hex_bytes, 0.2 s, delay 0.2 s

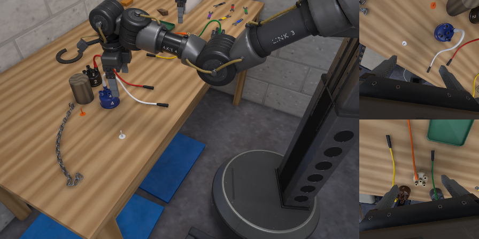R 10 558 1169, 0 100 0, 10 0 100, 110. L -185 541 680, 0 100 0, 10 0 100, 110. Base. Camera 725, 0 73 69, 100 0 0

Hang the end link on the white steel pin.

8037FF8098008008000008097F67FC80080080000094A7F8759
